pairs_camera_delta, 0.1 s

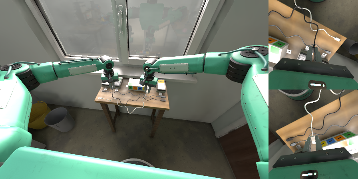R 95 11 697, 1 70 71, -93 -26 27, 15. L -165 -16 727, 1 69 72, -99 10 -9, 8. Base. Head 7 46. Camera 1321, 0 -69 -72

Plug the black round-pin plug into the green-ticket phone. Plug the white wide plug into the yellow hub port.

R: position x=-15 y=+2 z=+22 rotation rx=+0.4 ry=-7.9 rz=-8.4 grip=-15 | L: position x=+13 y=+7 z=+15 rotation rx=+0.4 ry=+7.9 rz=+8.1 grip=-8 | base forward=+0 left=+0 turn_left=+0.0
